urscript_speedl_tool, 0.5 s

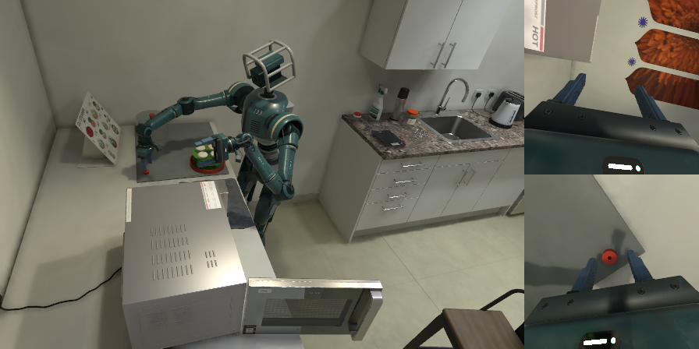R -493 1081 1476, 0 100 0, -15 0 -99, 54. L -167 748 1118, -83 9 -55, -9 -100 -3, 88. Base. Camera 2056, 7 59 81, 99 -11 0

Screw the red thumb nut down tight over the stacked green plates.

speedl(in_tool([0.000, -0.001, -0.001, 0.00, 0.01, 0.00]), a=5) # right
rq_move(129) # right
speedl(in_tool([0.000, 0.000, 0.000, 0.00, 0.00, 0.00]), a=5) # left
rq_move(51) # left
set_base([0.014, -0.016, 0.000])
